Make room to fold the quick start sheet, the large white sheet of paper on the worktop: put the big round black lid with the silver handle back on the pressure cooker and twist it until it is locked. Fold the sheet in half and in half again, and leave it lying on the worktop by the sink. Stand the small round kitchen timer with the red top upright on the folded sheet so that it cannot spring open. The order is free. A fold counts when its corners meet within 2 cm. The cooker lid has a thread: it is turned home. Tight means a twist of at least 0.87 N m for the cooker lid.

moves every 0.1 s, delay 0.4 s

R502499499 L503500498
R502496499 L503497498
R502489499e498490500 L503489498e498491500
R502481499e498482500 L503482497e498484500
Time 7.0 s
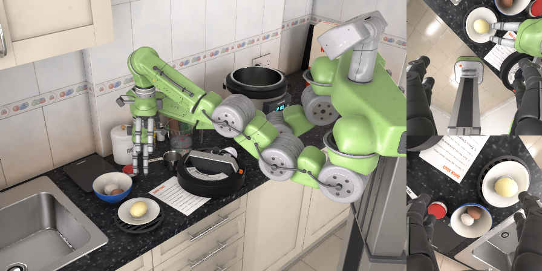C530 R450725595500600500494500400126t518426647i518574647m482574647r482426647e526676590 L460680561500600500506500600126t518574647i518426647m482426647r482574647e525641525

R502475499e498477500 L503476497e498478500
R503475498e497477500 L503476497e498477500
R503478498e498478500 L503478498e498480500
R502484499e498481500 L503485498e498486500
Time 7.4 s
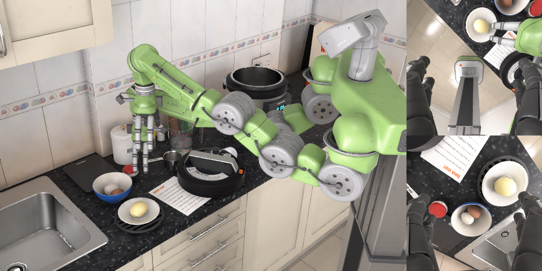C530 R450722595500600500494500400126t518426647i518574647m482574647r482426647e526675590 L460677561500600500506500600126t518574647i518426647m482426647r482574647e525639525

R501492499e498490500 L503493498e498494500
hold
Re498499500 L502500498e498500500
hold
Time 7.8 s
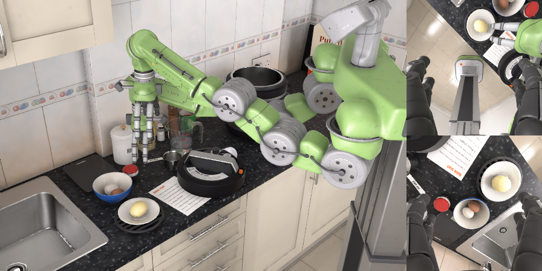C530 R450712594500600500494500400126t518426647i518574647m482574647r482426647e526665590 L460667561500600500506500600126t518574647i518426647m482426647r482574647e525629525

hold
R521505510500502500500t500502500i500498500m500498500r500502500
R539511522500503500500t500508500i500492500m500492500r500508500
R545514526500504499500t500512500i500488500m500488500r500512500
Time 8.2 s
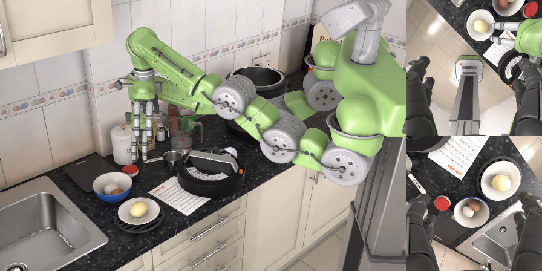C530 R450711594500600500494500400126t518426647i518574647m482574647r482426647e526662590 L460666561500600500506500600126t518574647i518426647m482426647r482574647e525627525

R546513526500504499500t500511500i500489500m500489500r500511500
R545514526500505499500t500508499i500489499m500489499r500511499
R543514526500505499500t500506500i500489500m500489500r500511500
R543514526501506499500t500505500i500489500m500489500r500511500
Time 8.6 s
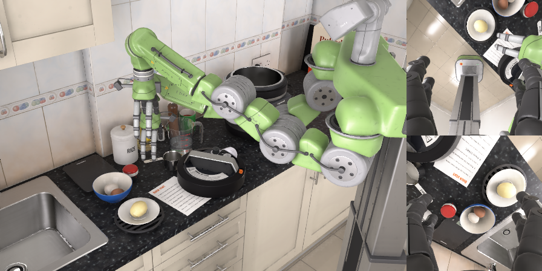C530 R460714601500600500491500400121t518431647i518569647m482569647r482431647e534668592 L460666561500600500506500600126t518574647i518426647m482426647r482574647e525627525

R544514525501506499500t500506500i500488500m500488500r500512500
R544513526500506499500t500507500i500489500m500489500r500511500
R544512526500506499500t500508500i500489500m500489500r500511500 L503499498
R545512527501505499500t500509500i500495500m500495500r500505500
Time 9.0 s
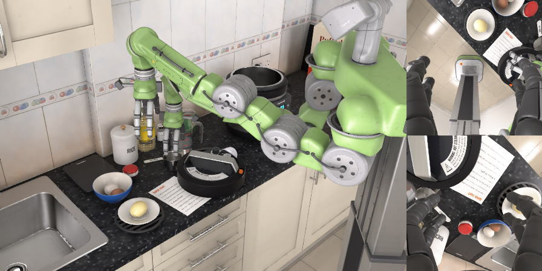C530 R479720613499600499483499401096t518442647i518554647m482554647r482446647e550677596 L460666561500600500506500600126t518574647i518426647m482426647r482574647e525627525

R545512527501504499500t500509500i500495500m500495500r500505500
R544512526500504499500t500509500
R541511524500504499500t500499500i500495499m500495499r500505499
R526507514t500509499i500481497m500481497r500519497
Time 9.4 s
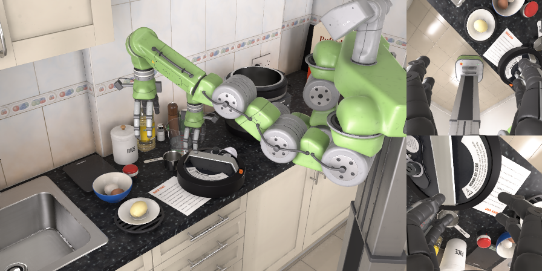C530 R497726624499600500475499403075t518451647i518542647m482542647r482458647e566684598 L460666561500600500506500600126t518574647i518426647m482426647r482574647e525627525

R510502504t500503500i500499500m500499500r500501500
Rt500511499i500491499m500491499r500509499
Rt500499500i500509501m500509501r500491501
hold
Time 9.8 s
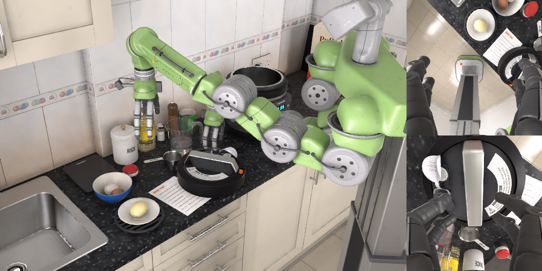C530 R515731635499600500469499405064t518458647i518537646m482537646r482463646e578692598 L460666561500600500506500600126t518574647i518426647m482426647r482574647e525627525

Ri500508501m500508501r500492501
R503499499
R503499498
hold
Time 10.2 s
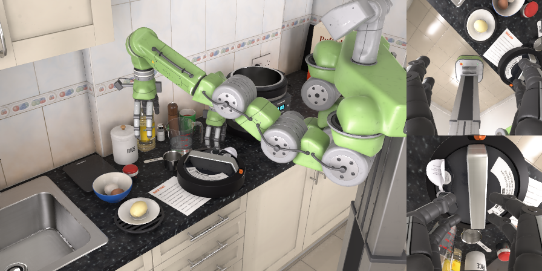C530 R516731636500600500469500405051t518465646i518532646m482532646r482468646e579692598 L460666561500600500506500600126t518574647i518426647m482426647r482574647e525627525

hold
R501499499
hold
R498508498t500501500i500498500m500498500r500502500
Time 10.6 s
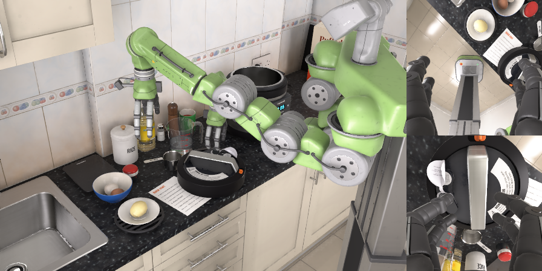C530 R516731635500600500469500405060t518462646i518538647m482538647r482462647e579692598 L460666561500600500506500600126t518574647i518426647m482426647r482574647e525627525

R491524497t500507500i500490499m500490499r500510499
R489532497t500502500i500498500m500498500r500502500
R494530498t500506500i500492499m500492499r500508499
R498527498t500499500i500503500m500503500r500497500
R500526498
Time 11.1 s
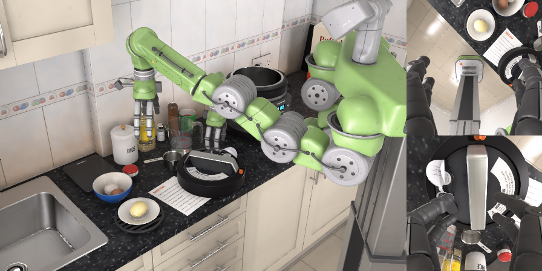C530 R516732635500600500469500405060t518462646i518538647m482538647r482462647e579693598 L460666561500600500506500600126t518574647i518426647m482426647r482574647e525627525

R502519499
R502508499
hold
hold
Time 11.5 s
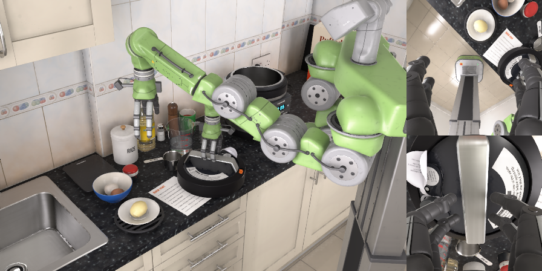C530 R512746635501600500469500405048t518467646i518531646m482531646r482469646e577702598 L460666561500600500506500600126t518574647i518426647m482426647r482574647e525627525

Rt500505500i500495500m500495500r500505500
hold
hold
Rt500505500i500495500m500495500r500505500
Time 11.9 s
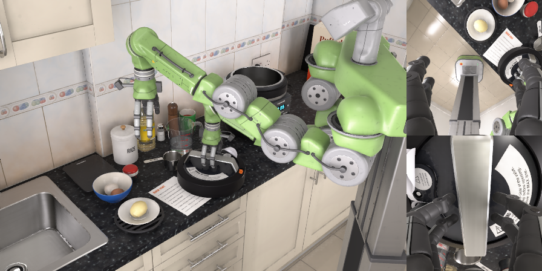C530 R512751635500600500469500405054t518465646i518535646m482535646r482465646e578706598 L460666561500600500506500600126t518574647i518426647m482426647r482574647e525627525

Rt500505500i500496500m500496500r500505500
Ri500495500m500495500
Rt500504500i500496500m500496500r500504500
Rt500504500i500496500m500496500r500504500
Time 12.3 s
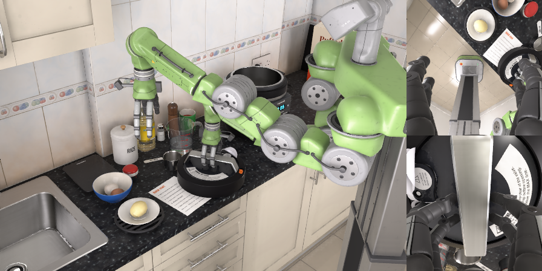C530 R512751635500600500469500405045t518470646i518531646m482531646r482469646e578706598 L460666561500600500506500600126t518574647i518426647m482426647r482574647e525627525

Rt500504500i500496500m500496500r500504500
Rt500504500i500496500m500496500r500504500
Rt500499500i500496500m500496500r500504500
Rt500499500i500496500m500496500r500504500
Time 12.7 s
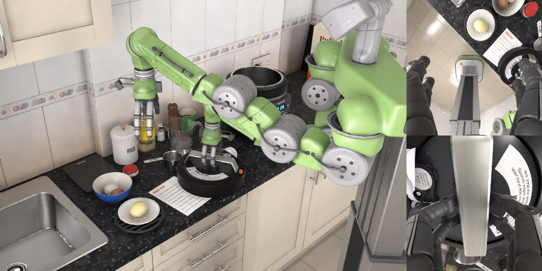C530 R512751635500600500469500405034t518475646i518525646m482525646r482474646e578706598 L460666561500600500506500600126t518574647i518426647m482426647r482574647e525627525

Ri500496500m500496500r500504500
Ri500496500m500496500r500504500
Ri500496500m500496500r500504500
Ri500496500m500496500r500499500
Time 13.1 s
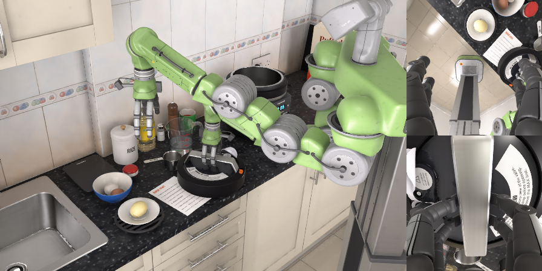C530 R512751635500600500469500405028t518477647i518521646m482521646r482479646e578706598 L460666561500600500506500600126t518574647i518426647m482426647r482574647e525627525

Rt500503499i500496499m500496499r500505499
Rt500511496i500485494m500485494r500516494
Rt500519493i500476488m500476488r500526488
Rt500520492i500473486m500473486r500528486
Rt500517493i500476488m500476488r500523488
Ri500479490m500479490r500518492
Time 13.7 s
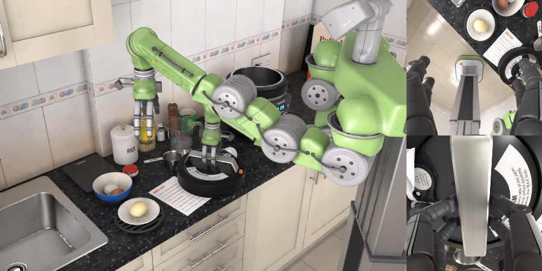C530 R512751635500600500469500405023t518477646i518516646m482517646r482482647e578706598 L460666561500600500506500600126t518574647i518426647m482426647r482574647e525627525

Rt500514495i500482492m500483493r500515494
hold
hold
hold
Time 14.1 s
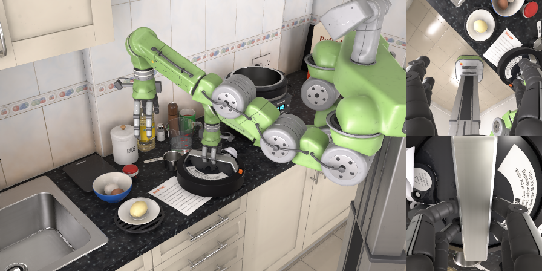C530 R512753635501600500469500405006t518485643i518507642m482507642r482494641e578706598 L459666561500600500506500600126t518574647i518426647m482426647r482574647e525627525

hold
R501477498
R500458496501500501500
R497449489503497504500
R494445481504494507500t500515493i500482492r500516492
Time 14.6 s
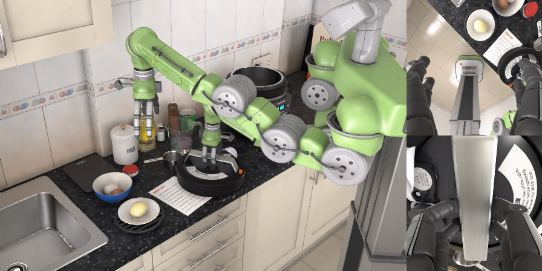C530 R512752635500600500469500405006t518485644i518507642m482507643r482493643e578706597 L460666561500600500506500600126t518574647i518426647m482426647r482574647e525627525

R490444479506491509500
R486447482507490510500
R481453495506492507500
R476457510504494504500
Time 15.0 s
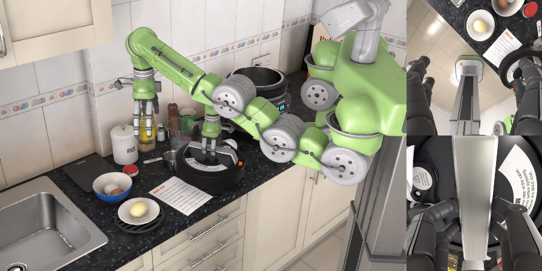C530 R511740633498600502471501404006t519486644i518507642m482507643r482493643e578700597 L459666561500600500506500600126t518574647i518426647m482426647r482574647e525627525

R475463524503496502500
R478467533502497501500
R487468539502496500500e472476524
R497467541502495499500
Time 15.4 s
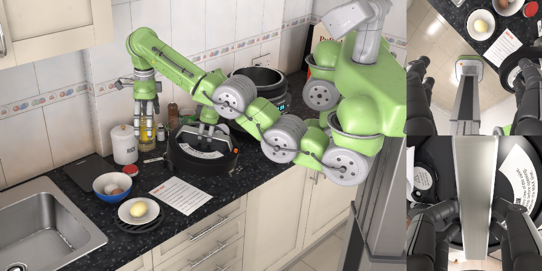C530 R504719627485598510483507402006t519486644i518507643m482507643r482493643e577693595 L460666560500600500506500600126t518574647i518426647m482426647r482574647e525627525

R506467542501495499500
R512467541501495499500
R514467541501495499500
R513468541501494498500
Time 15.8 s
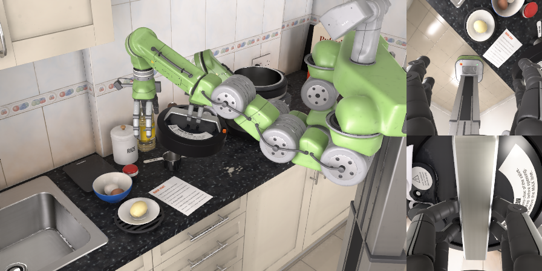C530 R494706642484598511489509401006t519486644i518507643m482507643r482493643e565682604 L459666561500600500506500600126t518574647i518426647m482426647r482574647e525627525

R513469541501494498500
R512468541502495499500
R512468541502495499500
R514468541501494498500
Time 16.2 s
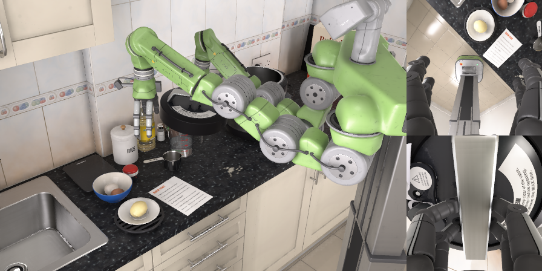C530 R497693661486599510498510400005t519486644i518507643m482507643r482493643e561669614 L460666561500600500506500600126t518574647i518426647m482426647r482574647e525627525

R515467541501494498500e493472532
R516468540502495499500
R521473540502494499500
R526478538501493498500e503482529
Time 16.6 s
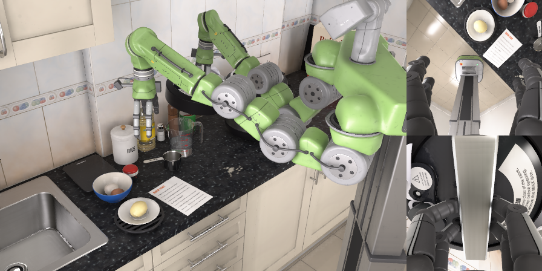C530 R501682680489599509507510401005t519486644i518507643m482507643r482493643e558655626 L459666561500600500506500600126t518574647i518426647m482426647r482574647e525627525

R532484534501491498500e507489527
R537491530500489499500
R541498525500488499500
R543500521500489498500
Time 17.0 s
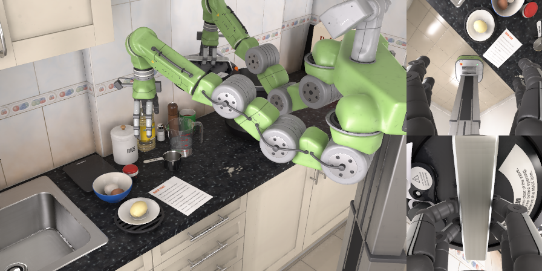C530 R508671699492599508516509402005t519486644i518507643m482507643r482493643e557642639 L459666561500600500506500600126t518574647i518426647m482426647r482574647e525627525

R543501519500489498500e517504515
R543502518500489498500t500516493r500515493e517506516
R543504518499489498500e517501515
R543503518499489498500
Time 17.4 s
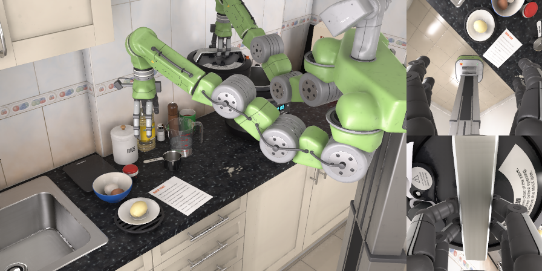C530 R523669714494600505532507406005t519486644i518507643m482507643r482494643e563638649 L459666561500600500506500600126t518574647i518426647m482426647r482574647e525627525

R543503518499489498500
R543503519499489498500
R543502519500489498500
R540502516500490498500
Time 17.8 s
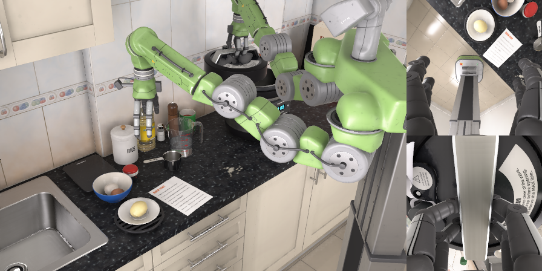C530 R541673724496600503548504412005t519486644i518507643m482507643r482494643e572639655 L460666561500600500506500600126t518574647i518426647m482426647r482574647e525627525

R525499507500494499500
R509495499
hold
hold
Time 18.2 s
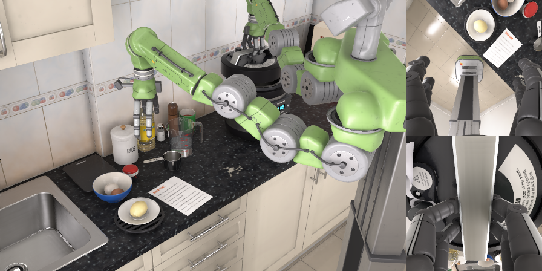C530 R559677734499600500562501422005t519486644i518508643m482507643r482494643e580636662 L460666561500600500506500600126t518574647i518426647m482426647r482574647e525627525

R501495495501500500500
hold
R502499496501500501500
R500505495502500502500
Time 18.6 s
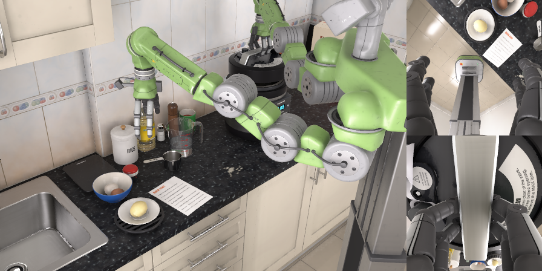C530 R566678737500600499567500425005t519486644i518508643m482507643r482494643e583635664 L460666561500600500506500600126t518574647i518426647m482426647r482574647e525627524

R499509495502500502500
R499508495
R500506495
R501505495
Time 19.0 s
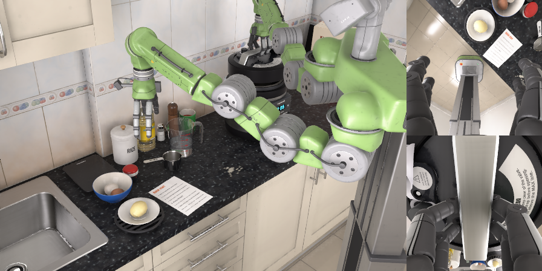C530 R565678737500600500567500426005t519486644i518508643m482507643r482494643e583636664 L459666561500600500506500600126t518574647i518426647m482426647r482574647e525627525

R502504496
R503505496
R503504496
hold
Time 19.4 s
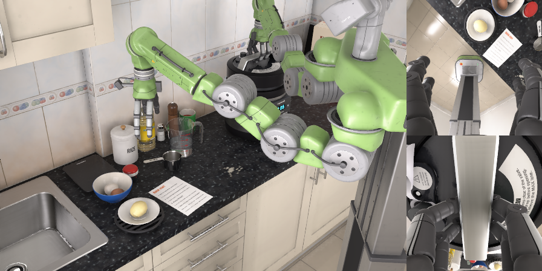C530 R564684737498600502567503426005t519486644i518508643m482507643r482494643e583643663 L460666561500600500506500600126t518574647i518426647m482426647r482574647e525627525

Rt500516492i500483493
hold
hold
R501498495500507500500t499520489i500478488m500479489r500520489
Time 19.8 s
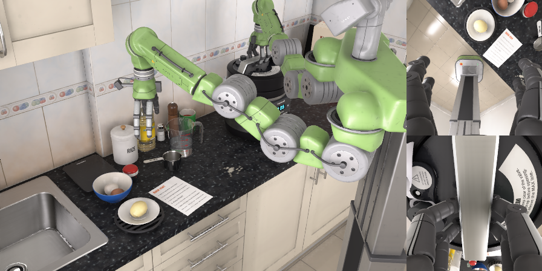C530 R565688738498600502567503425004t519486644i518507643m482506643r482494643e583646663 L460666561500600500506500600126t518574647i518426647m482426647r482574647e525627525

R501498495500515501500t499521489i500476487m500478488r500521489
R501498495500517501500m500477488
R501497495501518500500
R500497495501518500500i500479489
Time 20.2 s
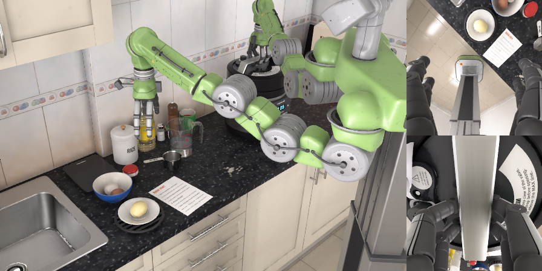C530 R565688738498600502567503426005t519487643i518507643m482506643r482494643e583646663 L460666561500600500506500600126t518574647i518426647m482426647r482574647e525627525

R500497495500518500500
R500497495500519500500
R500497496501519500500e498501501
R500497496501519500500e498501500
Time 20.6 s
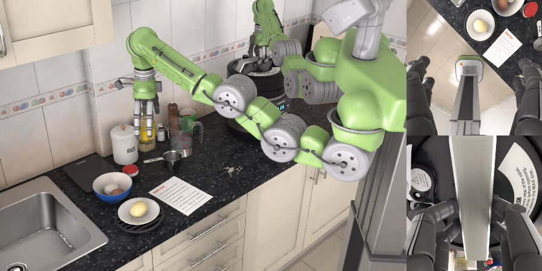C530 R565688738498600502548503412003t518487643i518506642m482507643r482495642e583648663 L460666561500600500506500600126t518574647i518426647m482426647r482574647e525627525

R500497496500519500500m500475486r500518490e498502501
R500497496500520500500e498500501
R500497496500519500500e498498500
R500496496500514500500t501522488i500482491m500473485r500515492e498498500
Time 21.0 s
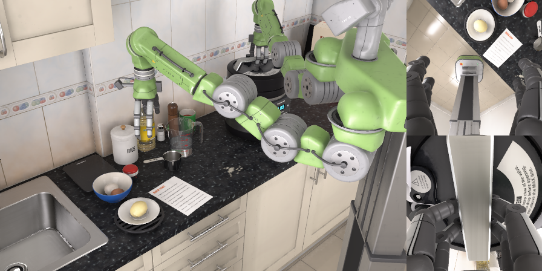C530 R565688738499600502525503403003t518486643i518506642m482508643r482496642e582649663 L460666561500600500506500600126t518574647i518426647m482426647r482574647e525627525

Ri500484493m500471484r500513493e498499500
hold
hold
R499496496501512499500
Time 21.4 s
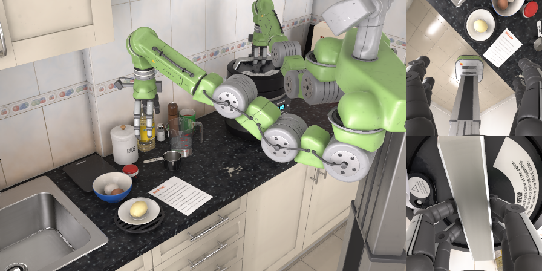C530 R565688738499600502502502400002t517485644i518503641m482510644r482498642e582649664 L460666561500600500506500600126t518574647i518426647m482426647r482574647e525627525

R500496496501517499500t502523488r500511494
R500495496500514500500i500486493m500471485
Rt502525487r500509495
hold
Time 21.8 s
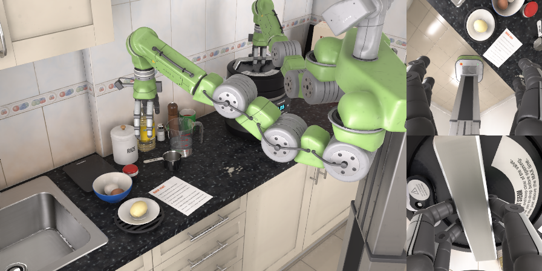C530 R565688738499600502499502400003t517484644i518503642m482510644r482499641e582649664 L460666561500600500506500600126t518574647i518426647m482426647r482574647e525627525

Ri499488494m499469484r499507496
R500498496500507500500t501519491i500491496m500476489r500506497
R500498496500501500500t500507497i500497498m500491497r500502499
R500497496500494500500t500499500i500499500m500500501r500499500
R500497496500490500500t500498500i500501500m500501500
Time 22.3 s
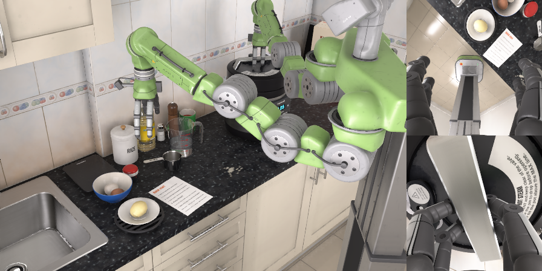C530 R565688738500600503492503400002t517483644i518502642m482512644r482500641e582650664 L460666561500600500506500600126t518574647i518426647m482426647r482574647e525627525

R501497496500488500500t500497500m500502500r500499499
R501497496499492500500t500497500i500500499m500503500r500499499
Rt500494501i500505499m500508500r500493500
Rt501487502i500522502m500515501r500476503
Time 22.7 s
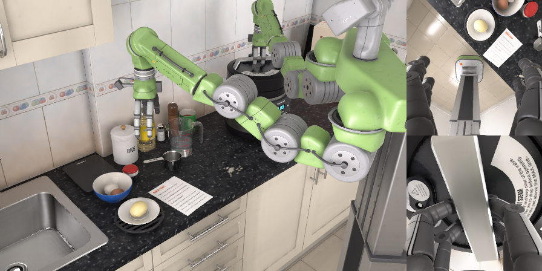C530 R565688738499600503500503400005t517483643i518504642m482512645r482498642e582650663 L460666561500600500506500600126t518574647i518426647m482426647r482574647e525627525

Rt501481502i500533502m500519501r500464503
Rt501486502i500528503m500516502r500468503
Rt501493501i500513501m500510501r500485501
Rt500500501i500502501r500498501
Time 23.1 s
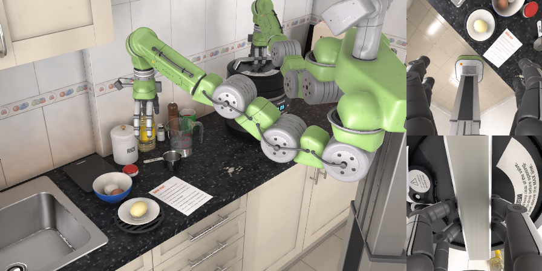C530 R564688737499600502512503401013t517479644i518508643m482516645r482494642e582648663 L460666561500600500506500600126t518574647i518426647m482426647r482574647e525627525

Rt500502500
Rt500502500
hold
hold
